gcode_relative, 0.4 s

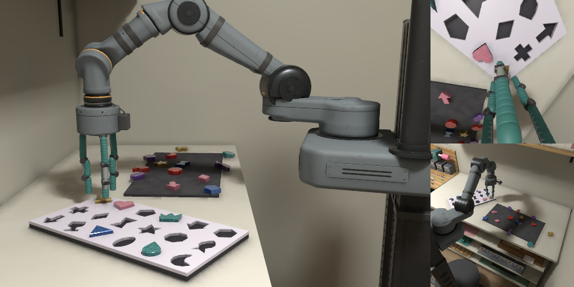R 621 160 870, 0 0 -100, 31 95 0, 51. Base. Camera 73 1086 1197, 27 -94 -20, -96 -28 0

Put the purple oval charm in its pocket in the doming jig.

G91 G1 X5.0 Y-73.2 Z26.4 A0.1 B0.0 C-12.6 S52.7
